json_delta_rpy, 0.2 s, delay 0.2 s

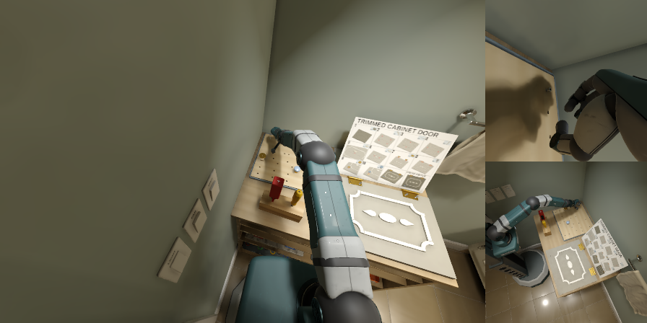R 825 208 53, 43 -24 -87, 72 67 17, 8, tips 17 30 107, 18 64 108, 7 43 74. Base. Camera 13 195 816, 60 17 -78, 28 -96 0

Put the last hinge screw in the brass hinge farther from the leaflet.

{"arm": {"position": {"x": 6.0, "y": 14.2, "z": -1.0}, "rotation": {"roll": 0.0, "pitch": 0.0, "yaw": 0.6}, "grip": 0.08}}
